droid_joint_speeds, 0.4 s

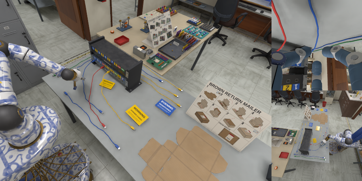R joints -72 62 -63 127 -50 -65 1, 515 249 116, 47 51 -72, -40 85 34, 22, tips 0 -19 147, 16 10 146, -16 10 146. Torso joints 588. Base. Camera 188 -579 944, 51 39 -77, 69 -72 8

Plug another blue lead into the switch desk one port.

[0.02, 0.12, 0.04, 0.33, -0.40, -0.76, -1.04, 0.84, 0.000, 0.000, 0.000, 0.000, 0.000, 0.000, 0.000, 0.000, 0.000, 0.000, 0.000, 0.000, 0.000]
